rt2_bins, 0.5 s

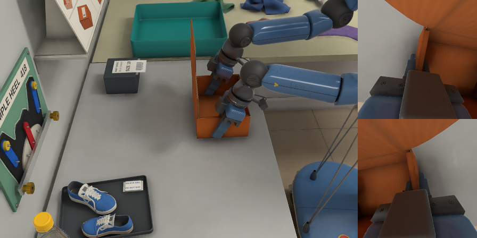R 616 -51 24, 42 5 -91, 12 -99 1, 13. L 586 157 24, 41 5 -91, 12 -99 0, 13. Base. Camera 599 1030 826, 9 -75 -65, -100 -9 -3

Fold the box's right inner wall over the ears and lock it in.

0 137 134 129 129 129 122 172 143 135 128 128 128 121 172 128 128 128
